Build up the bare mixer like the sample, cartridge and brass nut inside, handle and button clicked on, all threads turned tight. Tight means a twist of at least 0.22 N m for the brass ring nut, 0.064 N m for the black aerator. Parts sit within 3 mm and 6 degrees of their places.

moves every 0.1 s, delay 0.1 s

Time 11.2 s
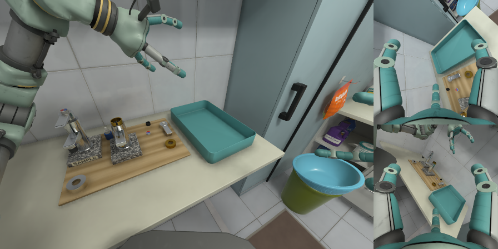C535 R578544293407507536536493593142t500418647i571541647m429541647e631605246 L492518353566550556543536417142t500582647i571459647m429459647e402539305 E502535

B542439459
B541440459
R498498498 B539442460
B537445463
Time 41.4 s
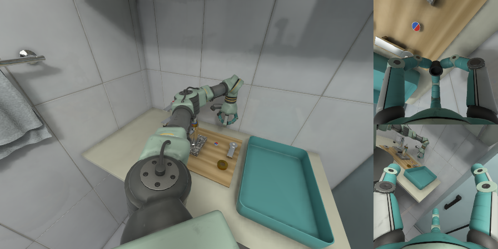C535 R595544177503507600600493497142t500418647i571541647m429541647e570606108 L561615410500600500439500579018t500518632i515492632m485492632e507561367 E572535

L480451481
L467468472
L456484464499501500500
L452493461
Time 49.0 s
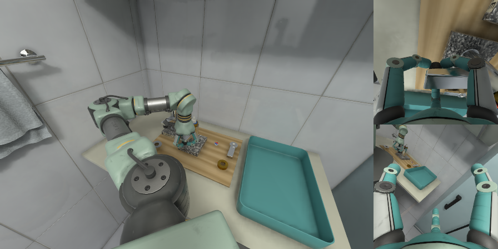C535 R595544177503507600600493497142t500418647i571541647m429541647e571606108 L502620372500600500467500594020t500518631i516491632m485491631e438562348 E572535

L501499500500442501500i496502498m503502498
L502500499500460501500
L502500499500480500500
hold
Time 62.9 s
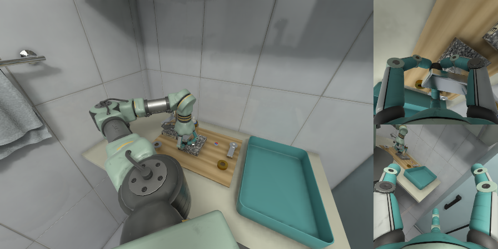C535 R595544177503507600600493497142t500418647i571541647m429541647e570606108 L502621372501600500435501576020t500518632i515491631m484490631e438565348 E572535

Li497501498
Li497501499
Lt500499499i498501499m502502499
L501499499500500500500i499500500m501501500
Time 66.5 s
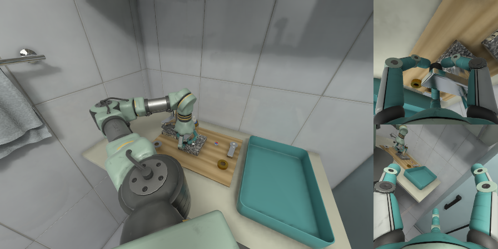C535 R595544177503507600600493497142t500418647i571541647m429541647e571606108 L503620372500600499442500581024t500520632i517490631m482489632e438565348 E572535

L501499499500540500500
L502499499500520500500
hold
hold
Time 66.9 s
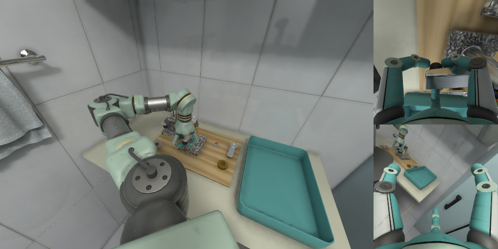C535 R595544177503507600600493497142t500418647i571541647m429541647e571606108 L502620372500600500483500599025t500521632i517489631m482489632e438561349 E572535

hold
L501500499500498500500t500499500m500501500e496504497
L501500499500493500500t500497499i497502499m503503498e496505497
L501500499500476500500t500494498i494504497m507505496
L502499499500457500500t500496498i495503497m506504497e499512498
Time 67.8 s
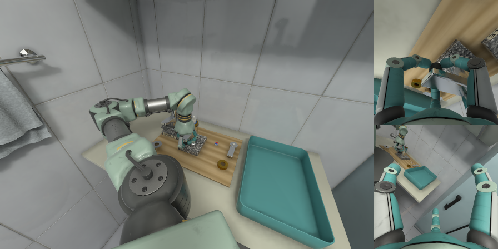C535 R595544177503507600600493497142t500418647i571541647m429541647e571606108 L503620372501600500423500564021t500518632i516491631m484490632e438566348 E572535

Lt500498499i497501498m503503498
Lt500499499i499500499m502502499
Lm501502499
Lm501501499
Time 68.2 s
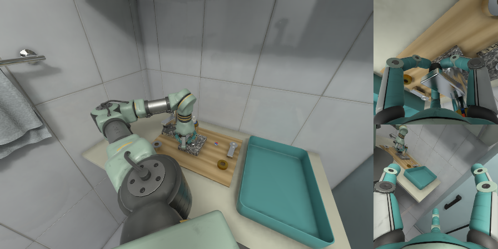C535 R595544177503507600600493497142t500418647i571541647m429541647e571606108 L502620372500600500417500556022t500519632i516490631m484490632e438567348 E572535

L501499499500502500500t500499500i499500500m501501500
L502499499500507500500t500501500i501500500m499500500
L502499499500524500500t500502500i501499500m499499500
L502500499500543500500
L501500499500557500500i501500500e496489498
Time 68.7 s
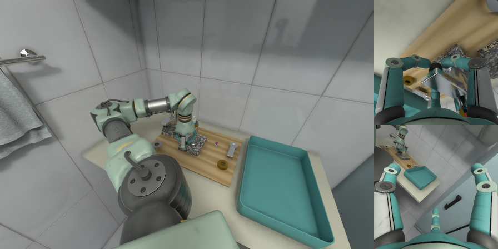C535 R595544177503507600600493497142t500418647i571541647m429541647e571606108 L503620372500600500424500565024t500520632i517490631m483489632e438566348 E572535

L501500499500558500500
L501499499500541500500
hold
hold
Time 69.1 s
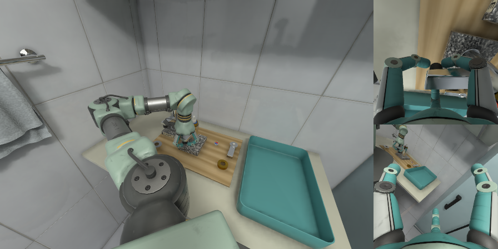C535 R595543177503507600600493497142t500418647i571541647m429541647e571605108 L502620372500600500479500598025t500521632i517490631m482489632e438561348 E572535

Lm499500500
Lt500501500
Lt500498501i499501501m501502501
L502500499500498500500t500498500i499501500m502502499
L502500499500493500500t500496498i495503498m505504497
L502500499500476500500t500494496i492504495m508505494
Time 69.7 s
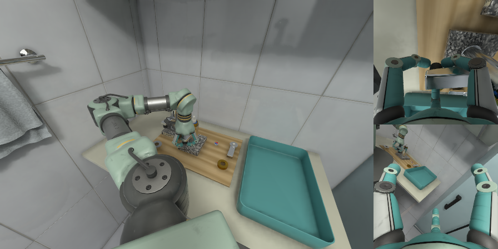C535 R595544177503507600600493497142t500418647i571541647m429541647e571605108 L502620372500600500483500599024t500520632i517490632m483490632e438561348 E572535

L501499499500457500500t500494497e498513497
L501499500500443500500m507504496
L501499500500442500500
L501499499500460500500i495504497m506504497
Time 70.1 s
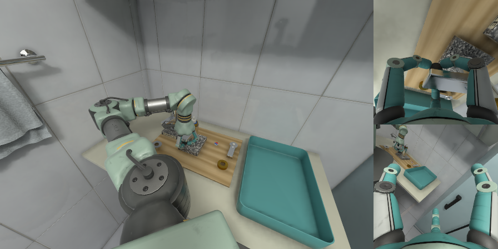C535 R595544177503507600600493497142t500418647i571541647m429541647e570606108 L502621372500600500435500576020t500518631i515491631m484490631e438566348 E572535

L501499499500480500500t500496498i495503497m505504497
Lt500498499i497502498m503503498
Lt500499499i499501499m502502499
Lt500499500i499501500m501502500
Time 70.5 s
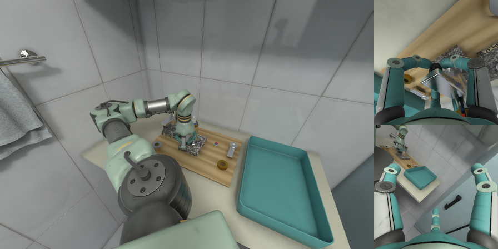C535 R595544177503507600600493497142t500418647i571541647m429541647e570606108 L502621372501600500417500556020t500518631i515491631m484490631e438567348 E572535

Lt500499500i499501500
L501499499500502501500t500499500m501501500
L501499499500507501500t500500499i500500499m500500499
L502500499500525500500t500502499i501499499m499499499e499499499
L502500499500543500500
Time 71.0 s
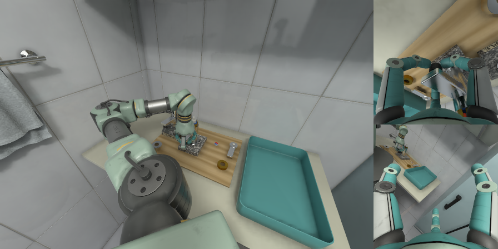C535 R595544177503507600600493497142t500418647i571541647m429541647e570606108 L502621372500600500420500561022t500519632i516490632m483490632e438566348 E572535

L502499499500557500500t500501500i501500500
L501499499500557500500e498488499
L501499499500541500500
hold
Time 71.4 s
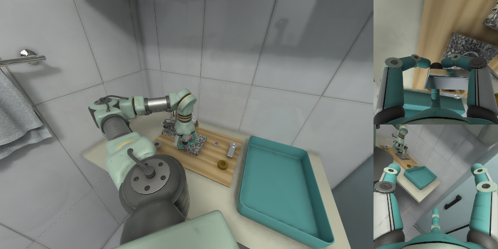C535 R595544177503507600600493497142t500418647i571541647m429541647e571606108 L503620372500600499474500597025t500521632i517490631m482489631e438562349 E572535

hold
hold
L502500500500498500500t500498501i499500501m501502501
L502500500500493500500t500498500i498501500m502502500
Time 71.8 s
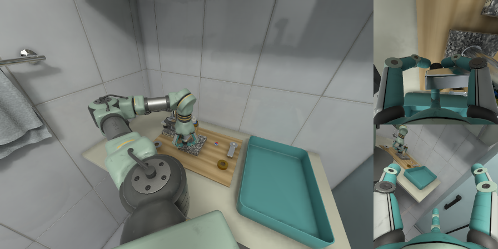C535 R595544177503507600600493497142t500418647i571541647m429541647e571606108 L502620372500600500483500599025t500521632i517490631m482489631e438562348 E572535

L502499499500476500500t500495498i495503497m505504497
L501499499500457500500i495503497
L501499499500443500500t500496498i495503497m505503497e498514497
L502499499500442500500t500496498
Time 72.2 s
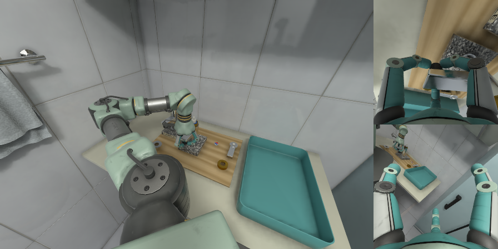C535 R595544177503507600600493497142t500418647i571541647m429541647e571606108 L502620372500600500451501587021t500518632i516491631m484490631e438563348 E572535

L502499499500459500500t500496498i495503497m506504497
hold
Lm505504497
Li496502498m504503497
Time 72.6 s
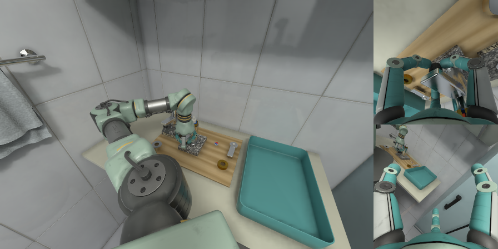C535 R595544177503507600600493497142t500418647i571541647m429541647e571606108 L503620372501600500418501557020t500518632i516491631m484490631e438566348 E572535

L501499499500500501500t500497499m503503498
Lt500498499i497501499m502503498
Lm502502499
Lt500499499i498501499m502502499
L501500499500502500500t500499500i499501500m501501500
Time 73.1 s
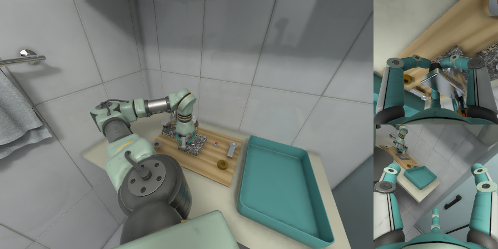C535 R595544177503507600600493497142t500418647i571541647m429541647e571606108 L502620372500600500417500556021t500518632i516491632m484490632e438566348 E572535

L501500499500507500500t500501500i501500500m500499500
L501500499500524500500t500502500i502499500m499499500e497497498
L501500499500543500500
L502500499500557500500e498490499
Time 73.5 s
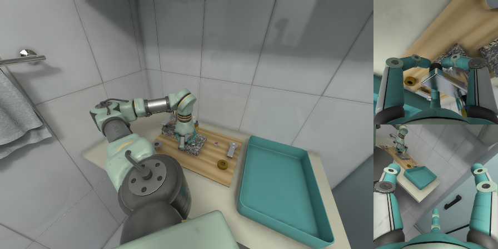C535 R595544177503507600600493497142t500418647i571541647m429541647e571605108 L502620372500600500435500576024t500520632i517490632m482489632e438564348 E572535

L502499499500558500500
L502499499500540500500m500500499
L501499499500520500500
hold
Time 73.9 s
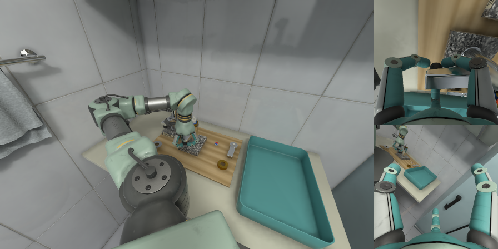C535 R595544177503507600600493497142t500418647i571541647m429541647e571606108 L502620372500600500482500598025t500521632i518490632m482489632e438561349 E572535

hold
hold
L502500500500498500500t500499500i499500500m500501500
L502500500500493500500t500497499i496502499m503502499
L502500499500475500500
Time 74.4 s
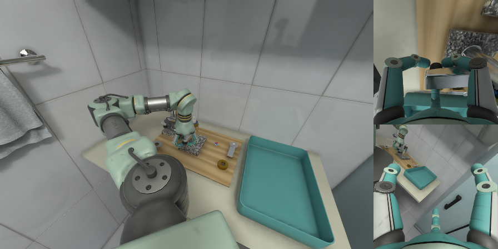C535 R595544177503507600600493497142t500418647i571541647m429541647e571606108 L502620372500600499483500599025t500521632i518490632m482489631e438561349 E572535

L501499499500456500500m503502499e497511497
L501499499500443500500t500497499i497502498m503502499
L501499499500443500500i496502497m504503498e499518497
L501499499500460501500t500496498i495503497
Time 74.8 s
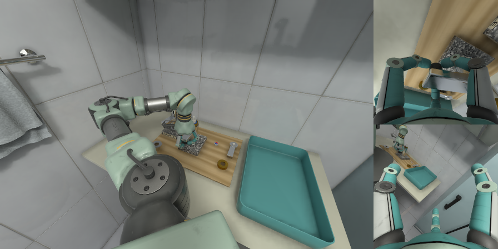C535 R595543177503507600600493497142t500418647i571541647m429541647e571605108 L503620372500600499442501582021t500519632i516491632m484490631e438563348 E572535

L501499499500480501500m505504497
L501500499t500497498i496502498m503503498
Lt500499499i497501499m502502499
Li498501499
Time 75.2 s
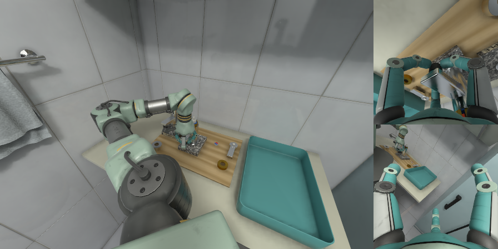C535 R595544177503507600600493497142t500418647i571541647m429541647e570606108 L502621372500600500417500556020t500518632i516491631m484490631e438567348 E572535

Lm501501499
L501499499500502500500t500499500i499500500m501501500
L501499499500507500500t500501500i501500500m499500500
L501500499500524500500t500502500i502499500m499499500
L502500499500543500500
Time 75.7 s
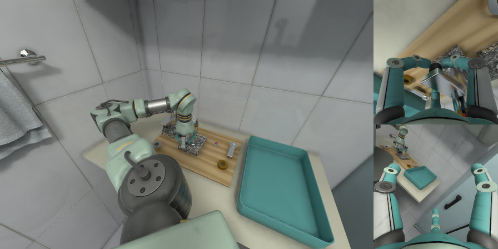C535 R595544177503507600600493497142t500418647i571541647m429541647e571606108 L502620372500600500419500559022t500519632i516491632m483490632e438567348 E572535

L502500499500557500500e497488499
L502499499500558500500
L501499499500540500500
L501499500501520500500
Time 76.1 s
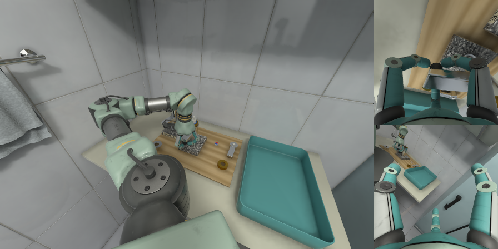C535 R595543177503507600600493497142t500418647i571541647m429541647e571605108 L502620372500600499467501594025t500521632i517490632m482489632e438562349 E572535

hold
hold
L502499499
Lt500498501i499501501m501502501
L502499499500498500500t500498500i498501500m501502500
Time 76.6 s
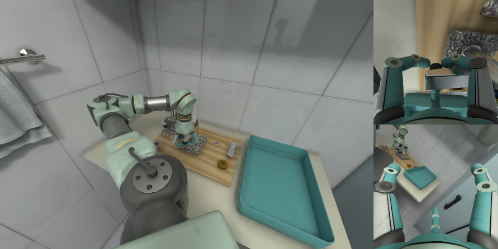C535 R595543177503507600600493497142t500418647i571541647m429541647e571605108 L502620372500600500484500599025t500521632i517490632m482489632e438560348 E572535

L501500499500493500500t500495498i495503497m505503497
L501500499500476500500i494503497m506503497e497509497
L501499499500457500500t500496498i495503497m505503497
L502499499500443500500i496502498
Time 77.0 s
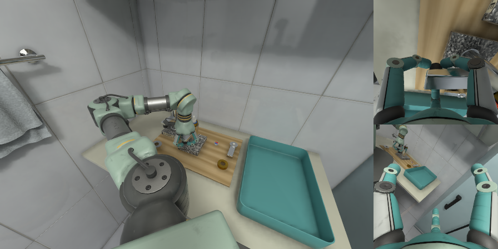C535 R595544177503507600600493497142t500418647i571541647m429541647e571606108 L502620372500600500467500594021t500519632i515491631m484490631e438561348 E572535

L501499499500442500500e500515498
L501499499500459500500
hold
Lm503503498
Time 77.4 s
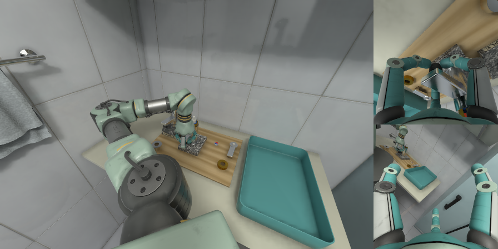C535 R595544177503507600600493497142t500418647i571541647m429541647e571606108 L502620372500600500418500558021t500518632i515491631m484490631e438566348 E572535

Li497502499
Lt500498499m502503499
Li498501499m502502499
L502499499500502500500t500499500i499500500m501501500
L502500499500506500500t500501500i501500500m500499500
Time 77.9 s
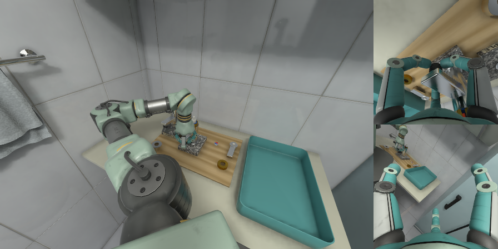C535 R595544177503507600600493497142t500418647i571541647m429541647e571606108 L502620372500600500418500557021t500518632i515491632m483490632e438567348 E572535

L501500499500524500500t500502500i502499500m499499500
L501500499500543500500
L502499500500557500500e498489499
L502499499500558500500m500500499
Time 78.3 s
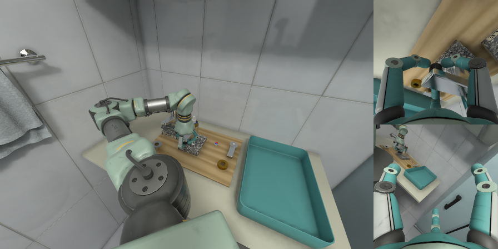C535 R595544177503507600600493497142t500418647i571541647m429541647e571606108 L502620372500600500442500581025t500520632i517490632m482489632e438564348 E572535

L502499499500541500500
L501500499
hold
hold
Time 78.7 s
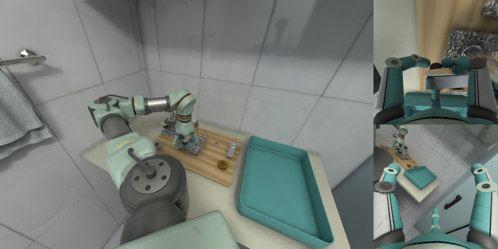C535 R595544177503507600600493497142t500418647i571541647m429541647e570606108 L502621372500600500484500599025t500521632i517490632m482489631e438562348 E572535

L502499499500498500500t500499500i499501500m501501501
L502499499500493500500t500498499i498502499m502501500
L501499499500476500500t500496498i495503497m504503498
L501500499500457500500t500497499i497502499m502502499e497511497
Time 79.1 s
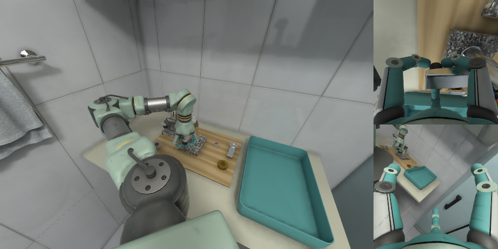C535 R595544177503507600600493497142t500418647i571541647m429541647e570606108 L503621372500600499479501598023t500520632i517491632m483490632e438562348 E572535

L501500499500443501500i497501499m502502499
L501499499500442501500t500497499i497502498m503502498e499516498
L501499499500459501500i496502498m504503498
Lt500496498m504503497
